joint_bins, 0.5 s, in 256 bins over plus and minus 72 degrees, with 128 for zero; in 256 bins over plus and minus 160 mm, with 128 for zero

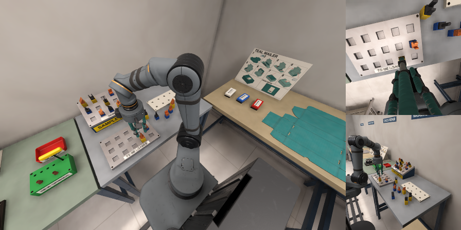R joints 48 -83 2 116 -20 72 -16, 387 36 112, 1 1 -100, 51 -86 0, 39. Torso joints 701. Base. Camera 0 119 653, 51 -42 -75, -64 -77 0

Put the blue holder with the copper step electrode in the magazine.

133 139 124 118 121 145 106 77 128 128 128 128
